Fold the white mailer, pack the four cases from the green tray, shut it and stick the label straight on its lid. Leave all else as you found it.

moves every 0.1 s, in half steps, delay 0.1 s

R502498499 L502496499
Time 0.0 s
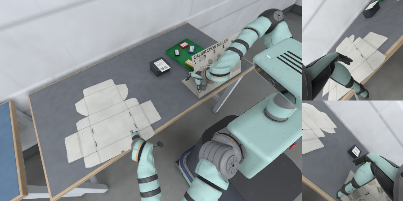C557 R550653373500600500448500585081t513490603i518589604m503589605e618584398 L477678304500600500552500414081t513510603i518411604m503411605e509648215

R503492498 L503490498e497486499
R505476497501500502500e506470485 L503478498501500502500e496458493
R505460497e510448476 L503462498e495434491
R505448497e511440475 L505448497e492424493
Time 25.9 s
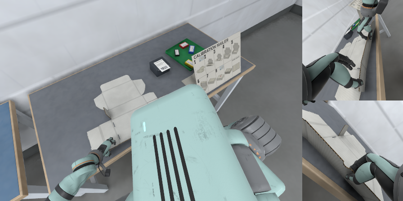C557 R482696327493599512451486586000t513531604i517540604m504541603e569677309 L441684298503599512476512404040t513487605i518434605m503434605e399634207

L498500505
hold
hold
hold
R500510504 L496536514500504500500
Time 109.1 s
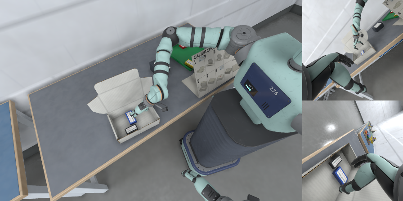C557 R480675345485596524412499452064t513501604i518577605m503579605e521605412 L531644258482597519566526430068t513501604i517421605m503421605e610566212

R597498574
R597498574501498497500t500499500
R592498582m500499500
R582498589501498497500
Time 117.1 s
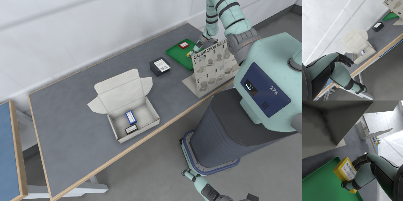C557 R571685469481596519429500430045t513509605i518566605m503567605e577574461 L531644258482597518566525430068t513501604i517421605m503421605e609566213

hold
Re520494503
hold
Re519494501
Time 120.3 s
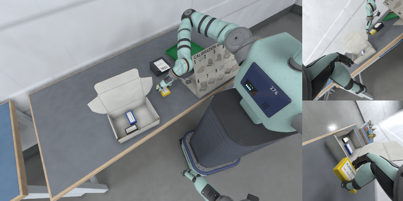C557 R509673379488596523412500452045t513509605i518566605m503567605e547609451 L531644258482597518566526430068t513501604i517421605m503421605e609566213

R400502439
R392502455
R393510464t500521497m501493499
R406526470
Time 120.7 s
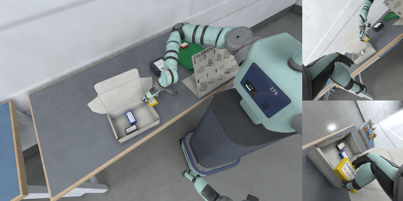C557 R488675365489597523412501453045t513509605i518566605m503567605e534616436 L531644258482597519566526430068t513501604i517421605m503421605e609566213

R440556483
R473584497
R491596505
R499590507e507546480
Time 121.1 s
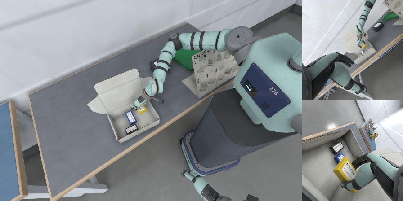C557 R474687359489597523412501453045t512509605i518566605m504567605e530625426 L531644258482597519566526430068t513501604i517421605m503421605e609566213

R502572508
R501548506
R501524506
hold
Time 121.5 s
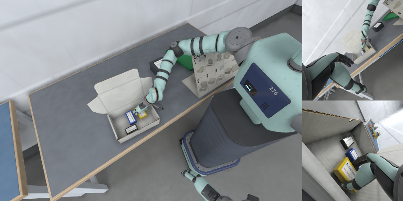C557 R474703360488597523412500453045t512509605i518566605m504567605e532633423 L531644258482597519566526430068t513501604i517421605m503421605e610566213

R500496504501500502500
Rt502521497
hold
hold
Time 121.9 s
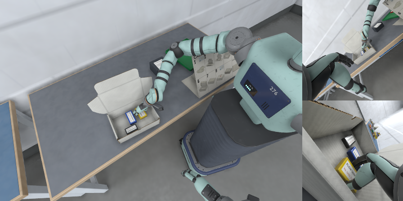C557 R474704360487596523412500453045t512509605i518566605m504567605e532634423 L531644258482597519566526430068t513501604i517421605m503421605e609566213

hold
hold
R501496502
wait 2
Rt503519497i499488498m500493499
Rt501508499i500495499m500497499
Rt499500500i500501500m500501500
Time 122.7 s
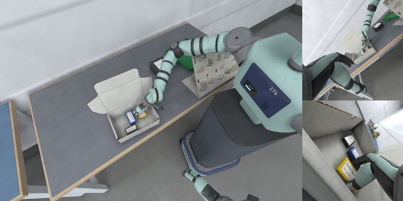C557 R474704360487596523412500453045t513509605i518566605m504567605e532634423 L531644258482597519566526430068t513501604i517421605m503421605e609566213

Rt499499500
Rt499499500i500502500m500502500
Rt500498500i500502500m500502500
Rt500496500i500504500m500504500
Rt500495500i500506500m500506500
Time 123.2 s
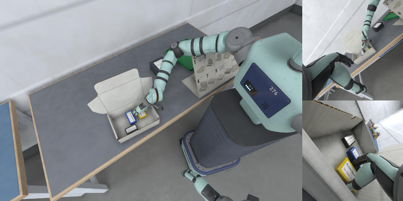C557 R474704360487596523412500453052t513506605i518570605m504570605e532634423 L531644258482597519566526430068t513501604i517421605m503421605e609566213

Rt500498500
hold
hold
R501466502
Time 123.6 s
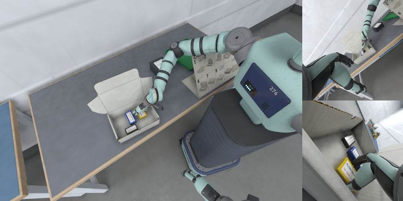C557 R474704360487596523412500453058t513503605i518574605m504574605e532634423 L531644258482597519566526430068t513501604i517421605m503421605e609566213

R501422502
R503396501
R505390502502502499500e486440517
R525396509500510500500e493442520
